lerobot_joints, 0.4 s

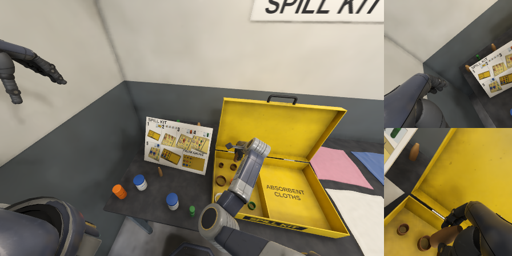R joints -46 45 69 85 -26 -68 -27, 584 -164 152, 0 0 -100, 100 1 0, 22, tips 15 27 124, 24 65 126, 6 64 125, -10 43 56, -22 41 51. L joints 87 103 -36 75 94 -108 -3, 373 486 596, 0 0 -100, -100 0 0, 96, tips 15 12 123, 21 -106 124, 4 -106 125, -13 -107 122, -28 -104 102. Torso joints 706. Base. Head 10 42. Camera 116 17 754, 73 13 -67, 18 -98 0
{"right_j1.pos": -46.4, "right_j2.pos": 45.2, "right_j3.pos": 69.2, "right_j4.pos": 84.7, "right_j5.pos": -26.1, "right_j6.pos": -67.5, "right_j7.pos": -27.1, "right_grip.pos": 23, "right_thumb_x.pos": 14.8, "right_thumb_y.pos": 27.3, "right_thumb_z.pos": 123.9, "right_index_x.pos": 24.2, "right_index_y.pos": 65.2, "right_index_z.pos": 125.5, "right_middle_x.pos": 5.7, "right_middle_y.pos": 64.3, "right_middle_z.pos": 124.6, "right_ring_x.pos": -10.0, "right_ring_y.pos": 43.2, "right_ring_z.pos": 55.7, "right_little_x.pos": -21.7, "right_little_y.pos": 41.4, "right_little_z.pos": 50.8, "left_j1.pos": 87.0, "left_j2.pos": 103.1, "left_j3.pos": -35.9, "left_j4.pos": 75.0, "left_j5.pos": 94.4, "left_j6.pos": -108.3, "left_j7.pos": -2.6, "left_grip.pos": 100, "left_thumb_x.pos": 15.0, "left_thumb_y.pos": 12.0, "left_thumb_z.pos": 123.1, "left_index_x.pos": 21.1, "left_index_y.pos": -105.7, "left_index_z.pos": 124.2, "left_middle_x.pos": 4.0, "left_middle_y.pos": -106.2, "left_middle_z.pos": 125.3, "left_ring_x.pos": -12.5, "left_ring_y.pos": -106.9, "left_ring_z.pos": 121.5, "left_little_x.pos": -28.1, "left_little_y.pos": -104.4, "left_little_z.pos": 102.2, "t1.pos": 706.3, "forward.pos": 0.0, "left.pos": 0.0, "turn_left.pos": 0.0, "pan.pos": 10.1, "tilt.pos": 42.1}

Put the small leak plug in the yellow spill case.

{"right_j1.pos": -44.4, "right_j2.pos": 42.3, "right_j3.pos": 71.4, "right_j4.pos": 77.8, "right_j5.pos": -23.0, "right_j6.pos": -59.6, "right_j7.pos": -28.3, "right_grip.pos": 8, "right_thumb_x.pos": 16.4, "right_thumb_y.pos": 42.4, "right_thumb_z.pos": 120.0, "right_index_x.pos": 22.8, "right_index_y.pos": 56.3, "right_index_z.pos": 123.2, "right_middle_x.pos": 5.5, "right_middle_y.pos": 58.9, "right_middle_z.pos": 122.5, "right_ring_x.pos": -10.3, "right_ring_y.pos": 42.6, "right_ring_z.pos": 55.8, "right_little_x.pos": -21.3, "right_little_y.pos": 41.4, "right_little_z.pos": 50.9, "left_j1.pos": 87.0, "left_j2.pos": 103.1, "left_j3.pos": -35.8, "left_j4.pos": 75.0, "left_j5.pos": 94.4, "left_j6.pos": -108.3, "left_j7.pos": -2.6, "left_grip.pos": 100, "left_thumb_x.pos": 15.0, "left_thumb_y.pos": 12.0, "left_thumb_z.pos": 123.1, "left_index_x.pos": 21.1, "left_index_y.pos": -105.7, "left_index_z.pos": 124.2, "left_middle_x.pos": 4.0, "left_middle_y.pos": -106.2, "left_middle_z.pos": 125.3, "left_ring_x.pos": -12.5, "left_ring_y.pos": -106.9, "left_ring_z.pos": 121.5, "left_little_x.pos": -28.1, "left_little_y.pos": -104.4, "left_little_z.pos": 102.2, "t1.pos": 706.1, "forward.pos": -0.1, "left.pos": 0.0, "turn_left.pos": 0.0, "pan.pos": 10.1, "tilt.pos": 42.1}
